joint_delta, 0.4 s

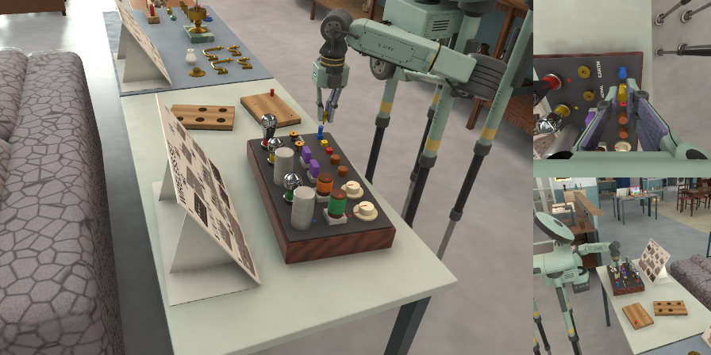R joints -93 103 65 129 63 100 57, 522 137 161, 0 -2 -100, -99 14 0, 12. Torso joints 616. Base. Camera 1056 1073 727, -29 -75 -60, -94 34 3

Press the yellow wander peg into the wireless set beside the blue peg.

R467504564512545452543493 B500500500
